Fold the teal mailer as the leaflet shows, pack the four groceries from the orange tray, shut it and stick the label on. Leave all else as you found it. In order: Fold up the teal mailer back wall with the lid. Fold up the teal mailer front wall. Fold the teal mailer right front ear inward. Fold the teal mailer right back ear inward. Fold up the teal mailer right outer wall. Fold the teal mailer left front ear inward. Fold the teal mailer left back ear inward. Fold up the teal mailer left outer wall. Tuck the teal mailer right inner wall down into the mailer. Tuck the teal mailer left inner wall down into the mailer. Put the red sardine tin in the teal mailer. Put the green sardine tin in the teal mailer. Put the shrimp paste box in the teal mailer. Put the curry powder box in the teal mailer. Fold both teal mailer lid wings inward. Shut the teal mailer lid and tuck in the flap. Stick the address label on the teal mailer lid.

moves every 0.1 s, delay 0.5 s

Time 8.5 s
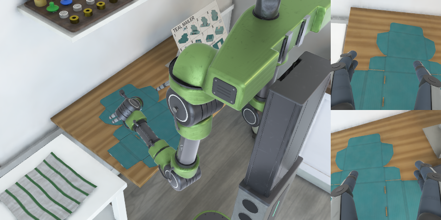C545 R503794591452576543573507568126t500427646i512571646m488571646e592761508 L452795543460577550573493568126t500572646i512429647m488429647e513760434

R501499499
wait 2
R501500499 L501500498
R501504499e500504500 L501504498e500504500
R501511499e500512500 L501511499e500512500
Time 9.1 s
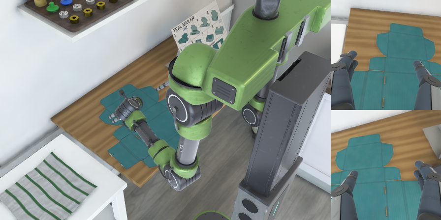C545 R503794591452576543573507568126t500427646i512571646m488571646e592761508 L451794543460577551573493568126t500572646i512429647m488429647e513760434

R501520499e500520500 L500520499e499520501
R500528499e500525500 L500528500e500525501
R500531499e500526500 L500531499e500526500
R500528499e500526500 L500528499e500526500
R501525499e500526500 L501525499e500526500
